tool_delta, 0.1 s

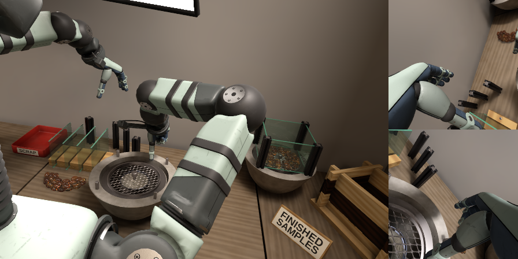R -68 472 727, 0 100 1, 11 -1 99, 61, tips 13 -10 103, 13 89 104, 5 37 63, -8 34 55. L -216 329 808, -1 100 1, -59 0 -81, 81, tips 13 10 103, 18 -89 104, 3 -89 105, -11 -90 102. Base. Camera 1490, 5 47 88, 99 -11 0

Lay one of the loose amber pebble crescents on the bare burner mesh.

R495509503498502508492t500508501i500496501m500500500r500500500 L500500500 B500500500
